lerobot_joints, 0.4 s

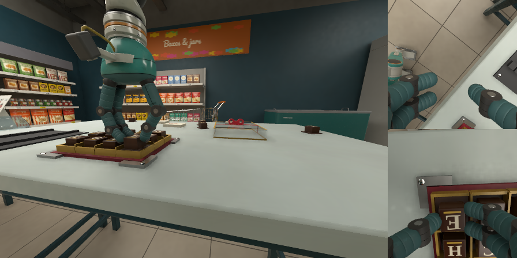R joints 145 34 -100 99 117 -70 15, 427 61 44, 0 0 -100, 33 94 0, 22, tips 0 -20 145, 12 20 146, -12 20 146. L joints 115 110 -65 123 -66 99 58, 381 362 133, 0 1 -100, 97 26 0, 32, tips 0 25 145, 12 -24 147, -12 -24 146. Torso joints 363. Base. Head -8 10. Camera 185 -13 92, 98 -14 -17, -14 -99 0
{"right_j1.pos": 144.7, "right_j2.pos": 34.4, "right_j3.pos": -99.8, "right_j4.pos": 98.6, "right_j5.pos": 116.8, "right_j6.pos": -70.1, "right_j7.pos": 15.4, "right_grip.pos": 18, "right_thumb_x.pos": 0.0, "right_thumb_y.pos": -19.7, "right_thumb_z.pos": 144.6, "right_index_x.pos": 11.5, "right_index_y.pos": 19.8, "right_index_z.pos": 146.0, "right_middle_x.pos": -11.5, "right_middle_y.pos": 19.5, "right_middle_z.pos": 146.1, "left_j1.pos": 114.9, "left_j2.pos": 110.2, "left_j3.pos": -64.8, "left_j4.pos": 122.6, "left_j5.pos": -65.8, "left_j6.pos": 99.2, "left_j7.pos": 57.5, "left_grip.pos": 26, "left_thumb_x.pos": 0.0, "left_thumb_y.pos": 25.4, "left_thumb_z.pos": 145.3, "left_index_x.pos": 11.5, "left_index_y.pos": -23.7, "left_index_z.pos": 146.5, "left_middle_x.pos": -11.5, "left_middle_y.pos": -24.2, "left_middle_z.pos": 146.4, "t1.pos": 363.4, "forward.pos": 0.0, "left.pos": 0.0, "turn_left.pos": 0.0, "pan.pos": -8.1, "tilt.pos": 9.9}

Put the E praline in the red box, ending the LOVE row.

{"right_j1.pos": 144.4, "right_j2.pos": 34.3, "right_j3.pos": -100.0, "right_j4.pos": 98.7, "right_j5.pos": 116.5, "right_j6.pos": -69.8, "right_j7.pos": 15.6, "right_grip.pos": 6, "right_thumb_x.pos": 0.0, "right_thumb_y.pos": -15.7, "right_thumb_z.pos": 144.1, "right_index_x.pos": 11.5, "right_index_y.pos": 16.3, "right_index_z.pos": 145.0, "right_middle_x.pos": -11.5, "right_middle_y.pos": 15.5, "right_middle_z.pos": 145.1, "left_j1.pos": 114.9, "left_j2.pos": 110.2, "left_j3.pos": -64.8, "left_j4.pos": 122.6, "left_j5.pos": -65.8, "left_j6.pos": 99.2, "left_j7.pos": 57.5, "left_grip.pos": 25, "left_thumb_x.pos": 0.0, "left_thumb_y.pos": 25.5, "left_thumb_z.pos": 145.3, "left_index_x.pos": 11.5, "left_index_y.pos": -23.8, "left_index_z.pos": 146.5, "left_middle_x.pos": -11.5, "left_middle_y.pos": -24.3, "left_middle_z.pos": 146.4, "t1.pos": 363.4, "forward.pos": 0.0, "left.pos": 0.0, "turn_left.pos": 0.0, "pan.pos": -8.1, "tilt.pos": 9.9}
